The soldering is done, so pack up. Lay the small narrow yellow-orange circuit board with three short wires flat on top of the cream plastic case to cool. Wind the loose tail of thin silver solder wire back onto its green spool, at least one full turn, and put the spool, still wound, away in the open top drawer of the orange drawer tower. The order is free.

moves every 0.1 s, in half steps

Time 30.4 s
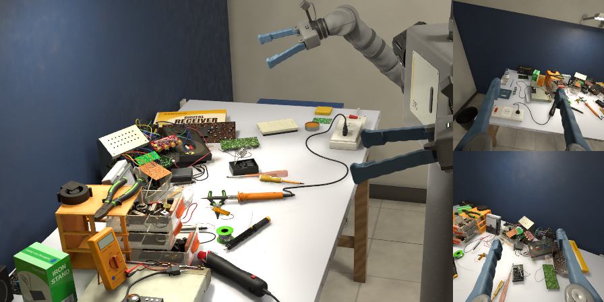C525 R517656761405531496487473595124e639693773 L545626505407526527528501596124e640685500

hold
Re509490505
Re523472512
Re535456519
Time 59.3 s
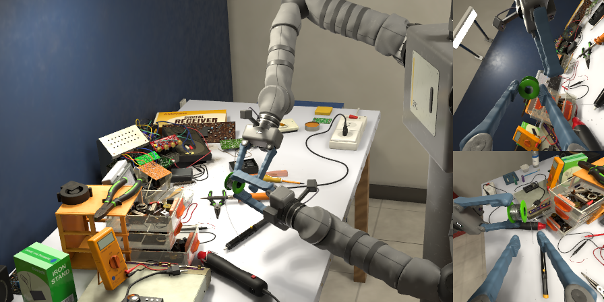C525 R497710641461565435416504555040e543616745 L492700628429488569512595528043e602712528

R503504492 L500500500556510444500
hold
hold
R500500500 L500500500505500496500
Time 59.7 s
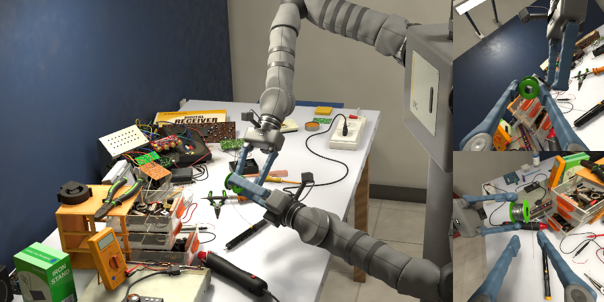C525 R497711640461565435416505555040e542616744 L492700628429488570535580549043e602711528

hold
hold
hold
hold
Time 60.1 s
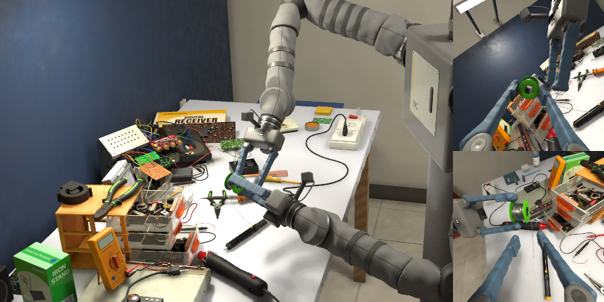C525 R497711640461565435416505555040e542616744 L492700628429488569535580549043e602712528

hold
hold
hold
hold
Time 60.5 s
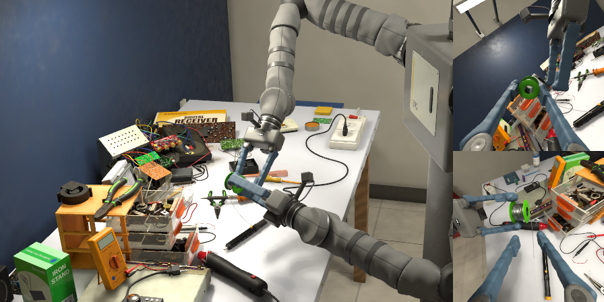C525 R497711640461565435416505555040e542616744 L492700628429488569535580549043e602712528

R497502499
R487512490e489494474 L500498500
R484516488e484492465
Re487492471
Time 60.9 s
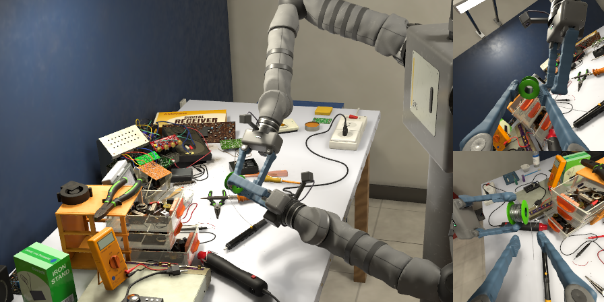C525 R495713638461565435416505555040e541616742 L492700628429488569535580549043e602712528

hold
hold
R499502498
hold
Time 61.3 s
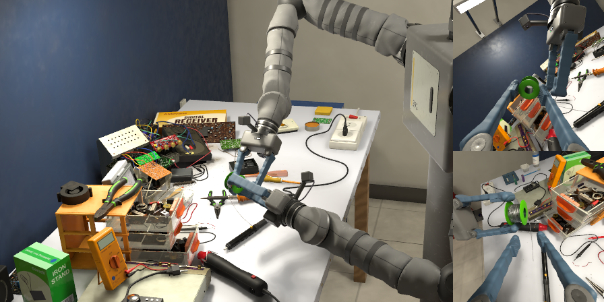C525 R495713638461565435416505555040e540615740 L492700628429488569535580549043e602712528

hold
R503496507500502500500 L510490513503504501500
R505494515501506502500 L519480527503508503500
R506490528502510504500 L529468544502512505500
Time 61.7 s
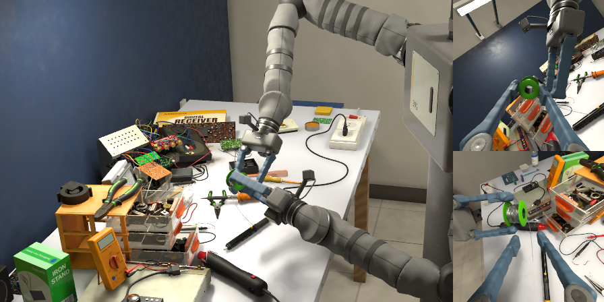C525 R495713640460565436417504556040e541615741 L494698630431487571536579549043e601711528

R507490534504514505500 L534460553503514507500
R505488540504516505500 L538456560503516507500
R505488540507516506500 L540454559503516507500
R504488538506516504500 L538460555503516507500
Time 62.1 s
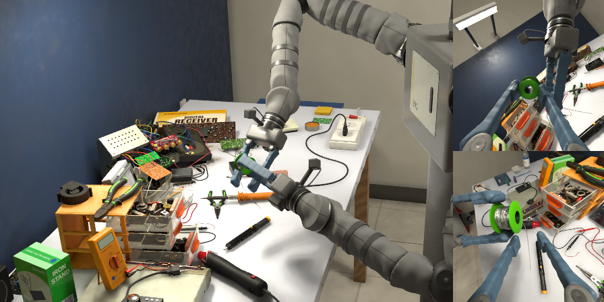C525 R496711646453565441422500563040e543612743 L500691639437483576536580548043e598711529

R504490533506514504500 L534464546503514507500
R502494523 L525478531
R501496513 L512486517
L505494506
